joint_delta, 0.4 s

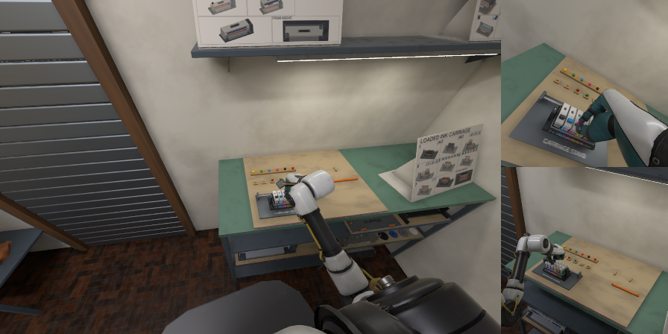R joints 0 23 125 13 -84 29, 434 -307 105, 8 11 -99, 96 -26 5, 0, tips 16 36 125, 16 52 126, 7 44 66, -10 42 59, -21 40 54. Torso joints 398. Base. Camera 74 -31 665, 69 -22 -69, -31 -95 0

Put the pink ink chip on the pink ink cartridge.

R505462500448491464500t500509497i500495498m500500500r500499501l500500500 B500500500
